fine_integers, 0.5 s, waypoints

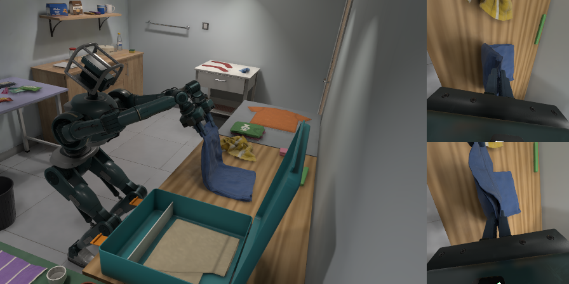R 644 -42 1028, 52 22 -83, 85 0 53, 6. L 643 99 1020, 54 -1 -84, 81 -24 53, 6. Base. Camera 1016 -1310 1646, -22 87 -45, 95 29 9
64366,-4211,102834,19131,20376,7849,647,64252,9936,102032,21387,16726,6262,565,0,0,0

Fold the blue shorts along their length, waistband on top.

64473,-4262,102887,19130,20372,7847,498,64170,9954,102015,21370,16749,6324,39,55,2,0
